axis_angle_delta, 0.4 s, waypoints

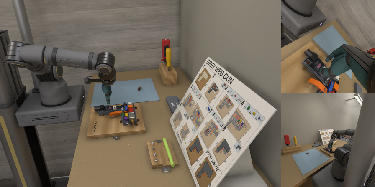R 330 -181 78, 0 -5 -100, -1 100 -5, 14, tips 13 20 105, 13 56 105, 5 36 62. Base. Camera 400 -1132 535, 7 90 -42, 99 -10 -6

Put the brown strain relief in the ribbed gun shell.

position: 1.3 2.1 0.5; rotation: 0.13 -0.03 -0.99 2.3; gripper: 2.0; thumb: 0.0 -0.5 0.0; index: -0.1 0.7 0.0; middle: 0.0 0.0 0.0
base: 0.0 0.0 0.0
